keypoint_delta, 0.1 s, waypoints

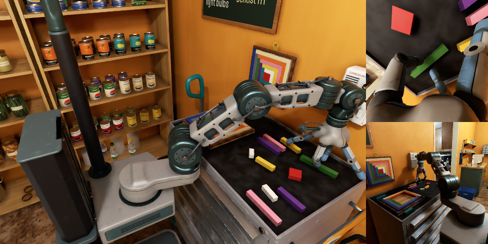R 487 568 620, 0 100 0, 78 0 63, 28, tips 0 -23 157, 124 0 138, 0 23 158, -124 0 138. Base. Camera 1567, -1 54 84, 100 2 0

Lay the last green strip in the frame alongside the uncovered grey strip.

R500516501509500506491500490t500505500i500500500m500495500r500500500 B500500500
